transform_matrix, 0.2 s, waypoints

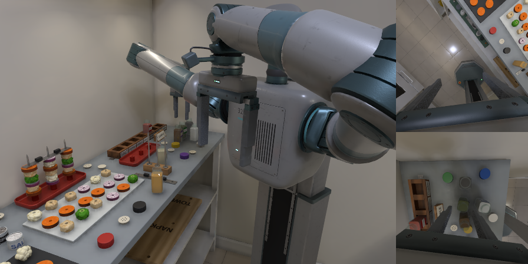R -118 -755 130, 1 0 -100, -38 92 0, 62. L 349 94 329, 0 0 -100, 0 -100 0, 128. Base. Camera 740 508 563, -58 -75 -32, -79 61 2
right matrix: -0.923 -0.384 0.006 -0.118 -0.384 0.923 0.000 -0.755 -0.006 -0.002 -1.000 0.130; gripper: 0.062
left matrix: 1.000 0.000 -0.002 0.349 0.000 -1.000 0.001 0.094 -0.002 -0.001 -1.000 0.329; gripper: 0.128
base: 0.000 0.000 0.000

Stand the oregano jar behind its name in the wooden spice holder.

right matrix: -0.933 -0.359 0.004 -0.123 -0.359 0.933 0.001 -0.752 -0.004 -0.001 -1.000 0.125
left matrix: 1.000 0.000 -0.003 0.349 0.000 -1.000 0.000 0.094 -0.003 0.000 -1.000 0.329
